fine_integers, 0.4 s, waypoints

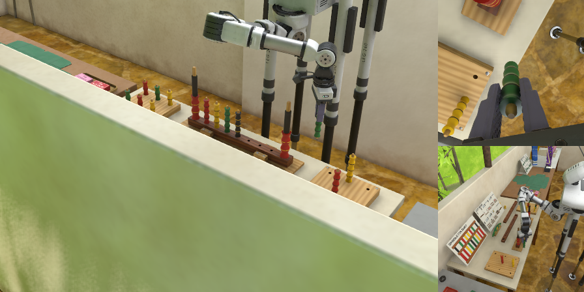R 459 277 198, 0 0 -100, -76 -65 -1, 20. Base. Camera 1873 991 1139, -64 -52 -57, -63 78 0
45914,27655,19804,-28494,13113,-27,2002,0,0,0

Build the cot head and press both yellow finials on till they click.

49585,13113,20774,-28544,13143,-9,23,0,2,-1
